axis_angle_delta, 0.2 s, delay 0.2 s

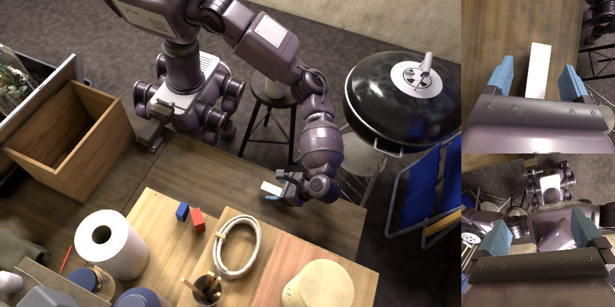R 382 74 633, 0 0 -100, 0 -100 0, 94. L 506 617 76, 0 -71 -71, -100 1 0, 72. Camera 948 637 995, -47 -19 -86, -42 91 2

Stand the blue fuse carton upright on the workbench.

right position: 0.0 0.0 0.0
left position: 0.5 -3.9 4.5; rotation: 0.13 0.01 0.99 13.9
